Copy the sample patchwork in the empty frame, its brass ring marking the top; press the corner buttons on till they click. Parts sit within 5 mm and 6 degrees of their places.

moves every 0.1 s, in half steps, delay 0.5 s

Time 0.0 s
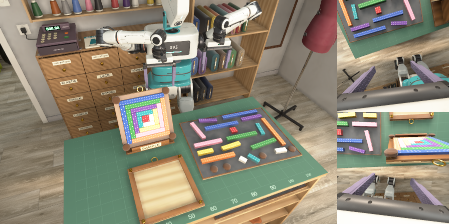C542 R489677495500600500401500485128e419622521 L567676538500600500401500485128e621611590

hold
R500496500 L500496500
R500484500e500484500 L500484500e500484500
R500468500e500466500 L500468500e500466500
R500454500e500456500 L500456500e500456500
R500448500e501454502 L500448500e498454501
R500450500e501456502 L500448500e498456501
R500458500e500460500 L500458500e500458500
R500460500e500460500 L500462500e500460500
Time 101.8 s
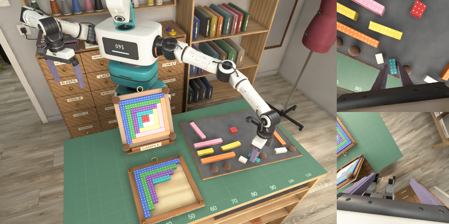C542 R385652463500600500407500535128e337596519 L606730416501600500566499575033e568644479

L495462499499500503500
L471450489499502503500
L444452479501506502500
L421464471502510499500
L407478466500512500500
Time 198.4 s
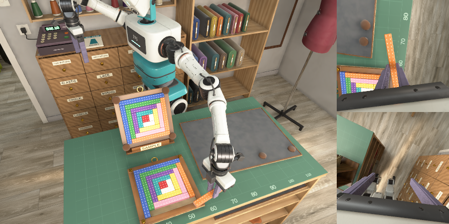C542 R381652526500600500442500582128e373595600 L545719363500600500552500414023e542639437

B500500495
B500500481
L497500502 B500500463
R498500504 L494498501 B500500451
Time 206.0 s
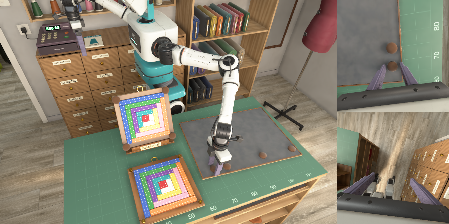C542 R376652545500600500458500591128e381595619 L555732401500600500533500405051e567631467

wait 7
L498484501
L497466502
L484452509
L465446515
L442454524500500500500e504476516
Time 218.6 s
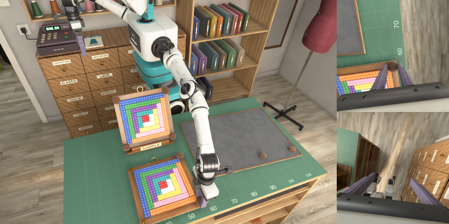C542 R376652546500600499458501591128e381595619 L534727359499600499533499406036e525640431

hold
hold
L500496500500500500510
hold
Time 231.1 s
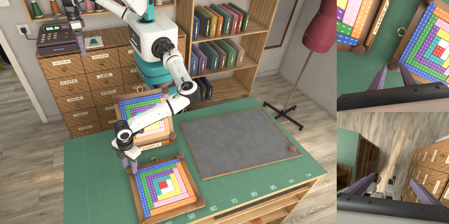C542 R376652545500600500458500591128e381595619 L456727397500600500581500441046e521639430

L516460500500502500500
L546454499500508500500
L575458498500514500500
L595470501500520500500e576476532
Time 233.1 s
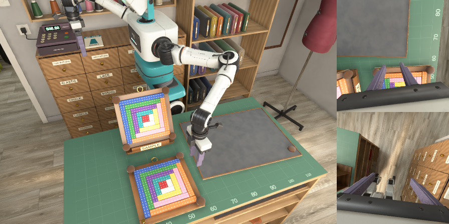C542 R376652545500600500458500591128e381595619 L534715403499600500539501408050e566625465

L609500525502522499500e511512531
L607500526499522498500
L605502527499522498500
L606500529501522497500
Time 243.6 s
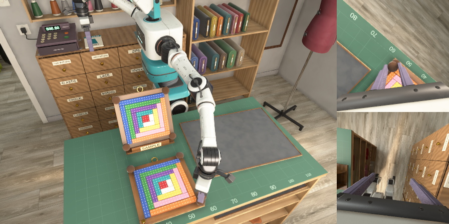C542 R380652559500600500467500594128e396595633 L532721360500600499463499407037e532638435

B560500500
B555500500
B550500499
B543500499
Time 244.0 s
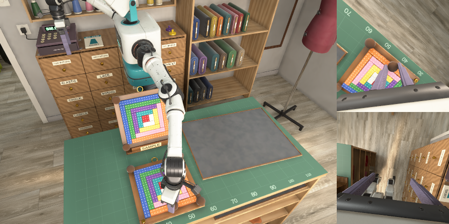C542 R351652549500600500467500594128e368595623 L502721350500600499462499407037e503638425

B536500500
B529500500
B522500500
B513500500
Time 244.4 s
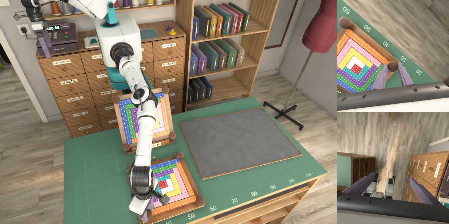C542 R327652540500600500467500594128e342595615 L478721341500600499462500407037e478638416

B505500501
B501500509
B500500522
L502500499 B500500529
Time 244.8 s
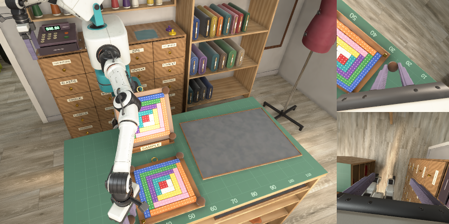C542 R313652535500600500467500595128e327595609 L463721336500600499462500407037e462638411

B500500522
L498500501
hold
hold
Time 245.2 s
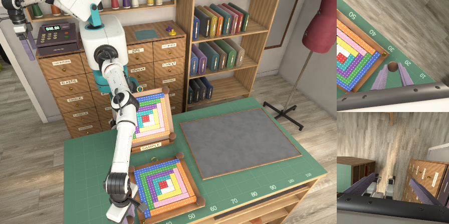C542 R311652533500600500465500594128e323595607 L465721337500600499464499407037e460638410

hold
hold
hold
hold
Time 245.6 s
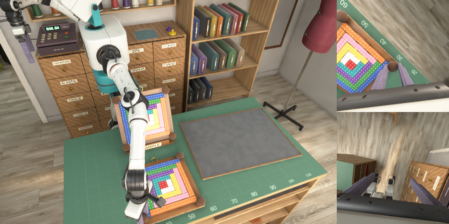C542 R312652527500600500461500592128e319595601 L476721339500600499469499405037e468638413

L503508501
L507516500503500501500
L504516500
L500512496
L502512499
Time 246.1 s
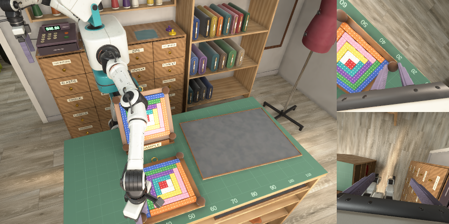C542 R312652527500600500461500592128e319595601 L475721339500600499469499405037e468638413

L502510499
L499512498
L500516500
L500516500
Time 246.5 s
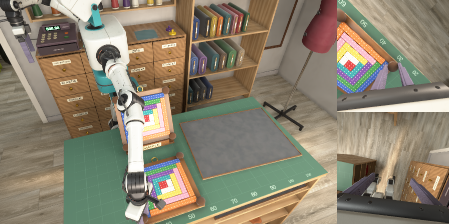C542 R312652527500600500461500592128e319595601 L476724339500600500469500405037e464638411

L500518500500500500500
L500518500
hold
hold
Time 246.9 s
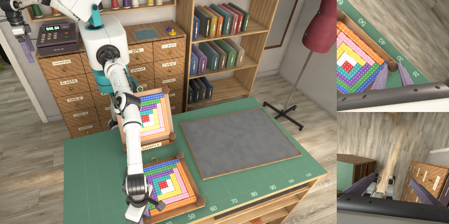C542 R312652527500600500461500592128e319595601 L476726339500600500469500405037e461639410

hold
L501508502e509496504
L500498500e520492507
L500496500
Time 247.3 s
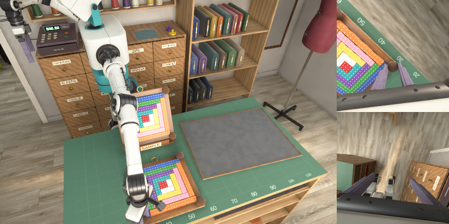C542 R312652528500600499461501592128e319595601 L476727339500600499469499405037e459640409

hold
hold
hold
hold
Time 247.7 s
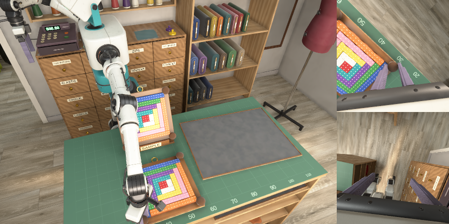C542 R312652528500600500461500592128e319595601 L476727339500600500469500405037e460640409

L501496502500500500510
hold
hold
hold
hold
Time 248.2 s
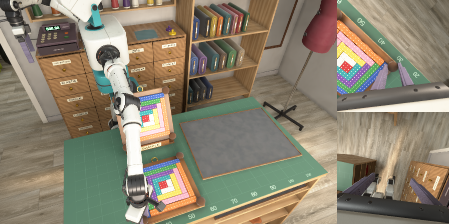C542 R312652527500600500461500592128e319595601 L476727339500600500469500405037e461639410

hold
hold
L498484501e516496507
L498466504502500499540e533490513
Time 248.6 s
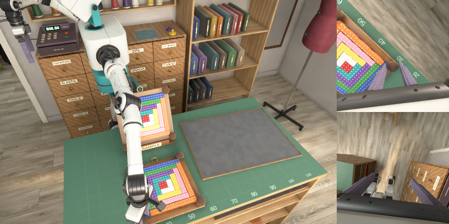C542 R312652527500600500461500592128e319595601 L476727339500600500469500405047e462639410

L497454511500500500540e552488523
L498448517500500500540
L494448522500500500540
L491452540501500497540
L484454560499500498540
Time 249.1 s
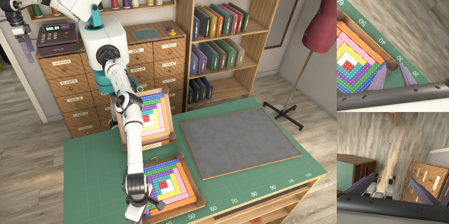C542 R312652527500600500461500592128e319595601 L476725339500600500469500405047e463639410

L485440559500500500540
L487424546503500501540
L488424532503500501540
L491430524503500501540
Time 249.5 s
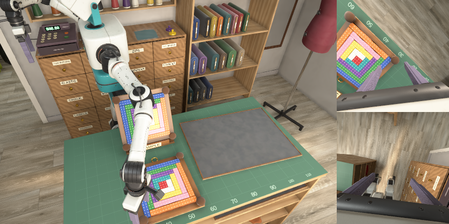C542 R312652527500600500461500592128e319595601 L475713343500600500469500405087e475636417

L494446517503500501540
L495464512503502501536
L498482508
hold
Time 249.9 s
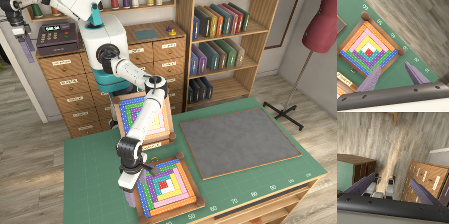C542 R312652527500600500461500592128e319595601 L472698354501600499469499405087e488632427

L500500500
hold
hold
hold
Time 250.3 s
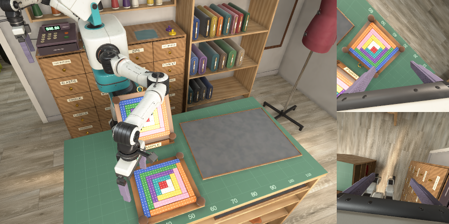C542 R312652527500600500461500592128e319595601 L471688357500600500469500405127e490629430

hold
hold
hold
hold
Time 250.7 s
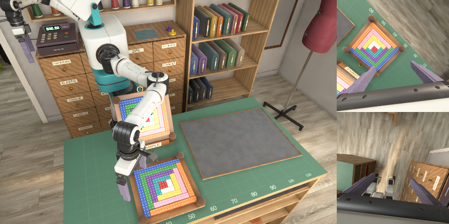C542 R312652527500600500461500592128e319595601 L471687357500600500468500405128e490628429

hold
hold
hold
hold
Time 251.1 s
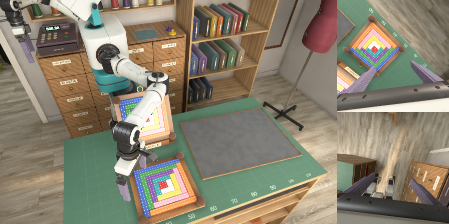C542 R312652527500600500461500592128e319595601 L471687358500600500468500405128e490628429

hold
hold
hold
hold
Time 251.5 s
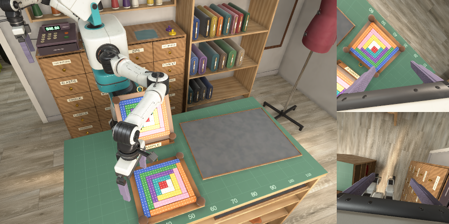C542 R312652527500600500461500592128e319595601 L471687358500600500468500405128e490628429

done
